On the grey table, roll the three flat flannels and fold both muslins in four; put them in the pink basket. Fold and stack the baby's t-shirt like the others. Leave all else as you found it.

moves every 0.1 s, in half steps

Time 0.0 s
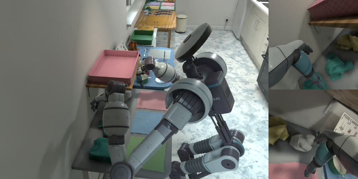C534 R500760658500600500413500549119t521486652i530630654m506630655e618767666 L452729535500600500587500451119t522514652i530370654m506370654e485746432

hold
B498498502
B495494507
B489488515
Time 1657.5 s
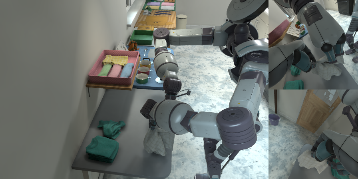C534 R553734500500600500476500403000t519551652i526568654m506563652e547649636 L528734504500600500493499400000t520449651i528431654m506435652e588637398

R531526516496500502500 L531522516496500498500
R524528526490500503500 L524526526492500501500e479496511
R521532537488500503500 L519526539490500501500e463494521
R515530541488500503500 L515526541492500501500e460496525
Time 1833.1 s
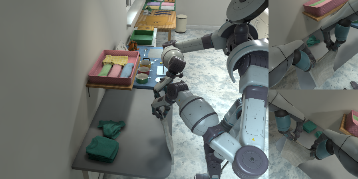C534 R545718541518597481402517492000t523551654i531566656m507562654e570682667 L542718512523596513592483465000t517447651i527432655m505433654e612686400

R480524503501500512500e516526501 L480524501501500512500
R480524503503500512500e516530501 L478524502501500512500
R480526505503500510500e514522503 L478526502501502512500
R478524506501500512500e510510505 L480526501501502512500
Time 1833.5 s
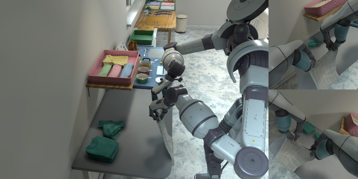C534 R541723542511598483401509492000t523551654i531566656m507562654e572686667 L537723513516598514593490464000t517447651i527432655m505433654e614689400

R478526506501500512500 L480526501501500512500
R480526503501498512500 L480526501501500512500
R480526503501500512500 L480526501503500512500
R480526505501500512500 L478526502503500512500
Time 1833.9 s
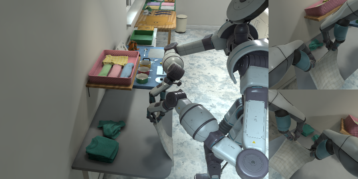C534 R536728542503599483400501491000t523551654i531566656m507562654e574689668 L533728514508598515593498464000t517447651i527432655m505433654e617692401

R480528505503500512500 L478528500501500512500
R480528505503500512500 L480528499501500514500
R480528505501502512500 L480528501501500514500
R480528505501502514500e508510505 L480528501501498514500
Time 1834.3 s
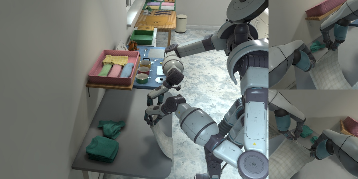C534 R532734543495599485401493492000t523551654i531566656m507562654e576691669 L528734514500599516593506464000t517447651i527432655m505433654e620696403

R480528505501500514500 L480528501501498514500
R478526506501500512500 L480530499501500512500
R480528505501500512500 L480530501501500512500
R480528505503502514500 L478528502501500514500
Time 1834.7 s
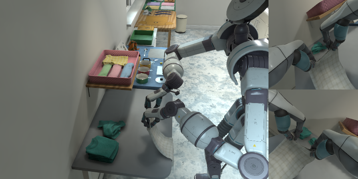C534 R527739543486598486402485491000t523551654i531566656m507562654e578693669 L524739515491598517592514465000t517447651i527432655m505433654e623700405

R480528505503500514500 L480530499501498514500
R478528506501500512500 L480528499501498514500
R478528507501500512500e508510501 L480528501501500512500
R482526505501502512500e508510499 L480528501501500512500
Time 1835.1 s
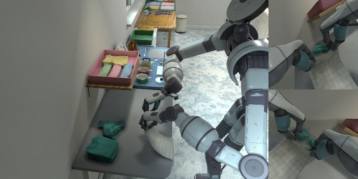C534 R523745544478597487403476491000t523551654i531566656m507562654e579696669 L519745516483597518591523465000t517447651i527432655m505433654e626706407

R488518505 L488520499
R496508502500500504500
hold
R500500502
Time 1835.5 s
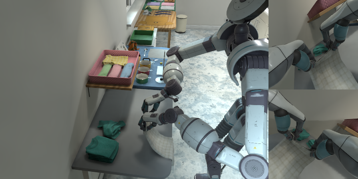C534 R522746544475596488404474491000t523551654i531566656m507562654e580697668 L518746516480596519590525465000t517447651i527432655m505433654e628708409

L498500498
hold
hold
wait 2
R486500505500500502500 L486502499500500502500
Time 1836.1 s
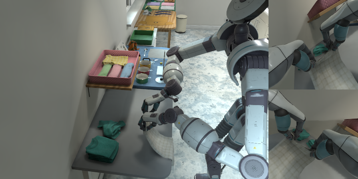C534 R521746544475596488404474491000t523551654i531566656m507562654e580697668 L518746516480596519590525465000t517447651i527432655m505433654e628708409

R474500508500500504500 L474502502502500504500
R464500508498502504500 L466502502502500504500
R468500508498502504500 L468502502500500506500
R490506503500500506500e500502500 L488508499501498508500
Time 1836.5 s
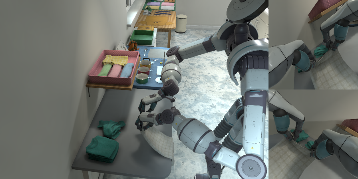C534 R516746545472595487405471492000t523551654i531566656m507562654e580697668 L512746517478595520589528465000t517447651i527432655m505433654e625710411

R514514501503500510500e506510498 L514514495501498510500
R530516498503502510500e512518497 L532516492499498508500
R534512498501502508500e516520497 L534512494499500508500
R534514498500502506500e516518499 L534512494500500506500
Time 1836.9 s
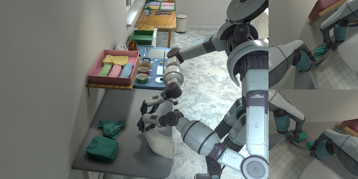C534 R520749544467594488406466492000t523551654i531566656m507562654e582700668 L516749516472594520588533466000t517447651i527432655m505433653e633712411

R534516500500500506500e516520499 L532514494500500506500
R532512498500500506500e514520499 L532512494500498506500
R534514498500500506500e514520499 L534514494500498506500
R534512498500502506500e514518497 L534512492500498506500
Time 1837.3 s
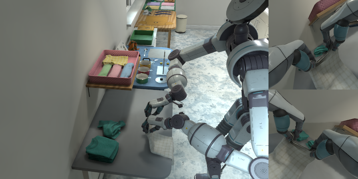C534 R526751544463592489408462492000t523551654i531566656m507562654e584704668 L523751515468593520587537467000t517447651i527432655m505433653e642713411

R534512498500502506500 L534512492500500506500
R534514498502500506500 L532512492500500506500
R532514498502500506500 L530514494500500506500
R520508501 L520510495
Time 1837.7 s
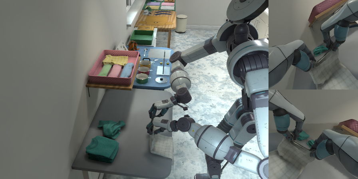C534 R532754543459591490410458492000t523551654i531565656m507562654e587708667 L529753514464591521585541467000t517447651i527432655m505433653e652714412

hold
hold
hold
hold
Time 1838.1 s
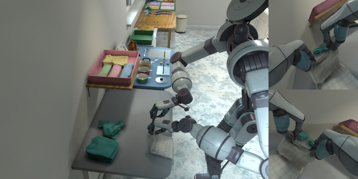C534 R533754543458590490410457492000t523551654i531565656m507562654e588708667 L530754514463591521585542467000t517447651i527432655m505433653e654714412

R512508495500502502500 L509508491500500502500
R521514491500504504500e505518484 L517514487500502504500
R527520486500506504500e507524479 L523520482502504504500
R525518486500506506500 L521518483502504504500
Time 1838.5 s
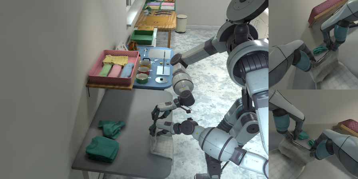C534 R536756541456589490411456494000t523551654i531565656m507562654e589711664 L533756512462590523583544466000t517447651i527432655m505433653e658712411

R525520486 L519522483500502504500
R525522486502504504500 L519522483500502506500
R525518486500504506500 L519520483500504506500
R527522486500506506500e510524475 L521520483500504504500
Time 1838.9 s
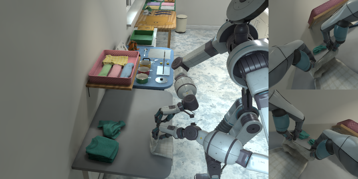C534 R541760538453588492412453496000t523551654i531565656m507562654e591717659 L537760509459588524581547465000t517447651i527433655m505433653e665711411

R525520486500506506500 L521520483500502504500
R525520484500504506500 L521520481500502504500
R527522484502504506500 L521522481500504506500
R527522486502506506500 L521522483502504506500
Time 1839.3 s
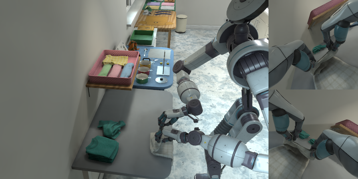C534 R546764535449586494414449498000t523551654i531565656m507562654e594721654 L541764506457586526578550463000t517447651i527433655m505433653e672709411

R527524484502506506500e512524471 L523522482502502506500
R527524482500504506500e510522471 L523522480502502506500
R525522484500504506500e510522471 L523524480500502506500
R527524482500504506500e514526471 L521524481500502506500
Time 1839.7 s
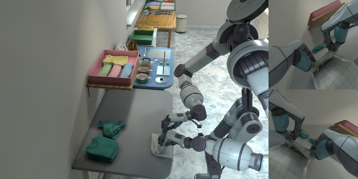C534 R551768531445584496416445501000t523551654i531565656m507561654e596726648 L545768503454584528575554462000t517447651i527433655m505433653e679708413

R527524484502506506500e516524469 L521524481500502506500
R525522484502504506500 L519522481502504506500
R517512489 L511514487
hold
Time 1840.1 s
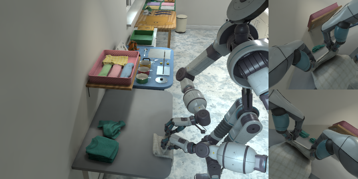C534 R555772528442582499418442502000t523551654i531565656m507561654e599730643 L549772500451582530572557461000t517447651i527433655m505433653e685708415

L500502498
R500502502
hold
hold
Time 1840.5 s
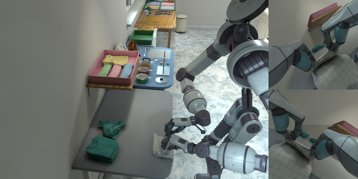C534 R555772528442582499418442502000t523551654i531565656m507561654e599730643 L549772500451582530572557461000t517447651i527433655m505433653e685708415

R504508500500498500500 L506506496498494500500
R506516498502494500500 L514514495498490500500
R508520497502492500500 L520520495496490500500
R506518498502492500500 L518518495496490502500
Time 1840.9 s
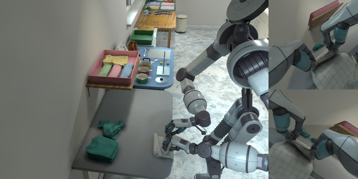C534 R556775527442582498418442499000t523551654i531565656m507561654e599730643 L551774499450582527574557464000t517447651i527433655m505433653e691711420

R506520496502492500500e494496502 L516518495498490502500
R506520496502492500500 L516520495498490500500
R504518498 L510516495498494500500
R500514500 L504514498
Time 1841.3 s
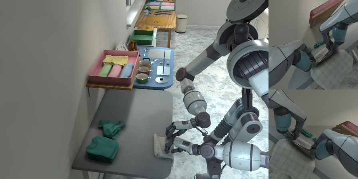C534 R557779526442581496419442494000t523551654i531565656m507561654e599730644 L554778498448582523576557468000t517447651i527433655m505433653e698714428

R500514500 L500514500
R500516502 L500514500
R500516502 L502514498
R500514502 L500514500
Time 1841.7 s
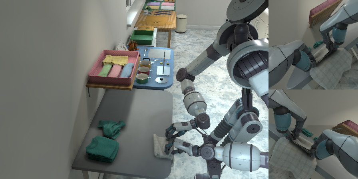C534 R557781526442581496419442494000t523551654i531565656m507562654e600731644 L554781498448582522576557468000t517447651i527433655m505433653e699715429

R498510502 L492510501
R492508503502502498500 L484504501500502500500
R488508503502504498500e496500494 L480502501500504500500
R486508503e493498492 L478502502500506500500
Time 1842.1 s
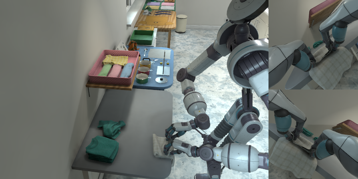C534 R557782526443582497418442495000t523551654i531566656m507562654e600731643 L552782499448582523575557467000t517447651i527433654m505433653e696716428

R486508503500504500500 L476502502500506500500
R484508503500504500500 L476500504500506500500
R484508503500504500500 L478500504
R486508503502504500500 L478500504500504500500
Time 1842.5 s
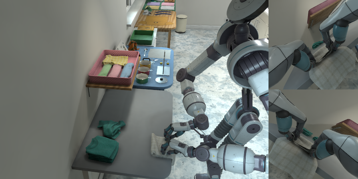C534 R554782527442582498418442497000t523551654i531566656m507562654e599731642 L548782499448582525574557464000t517447651i527433654m505433653e689716424

R486508503502504500500 L478502504500506500500
R486508503500504500500 L476502502500506500500
R486508503500504500500 L476502502500504498500
R488506503 L480500501500504498500
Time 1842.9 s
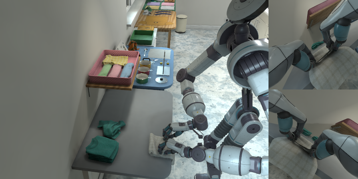C534 R552782527442582499418442500000t523551654i531566656m507562654e599731641 L544782500450582527572557461000t517447651i527433654m505433653e682716420

R492500503 L490492501500502500500
R498492502500498500500 L504486500
R504484502e490492507 L512482499500496500500
R508478499500496500500 L514478499
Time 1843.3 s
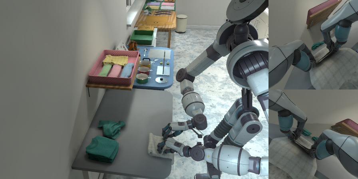C534 R552780527442582499418442499000t523551654i531565656m507561654e598731642 L543780500450582527573557461000t517447651i527433654m505433653e682714419

R506478500 L514480497498496500500
R504480500500496500500 L512480497
L508490499500498500500
R502496500
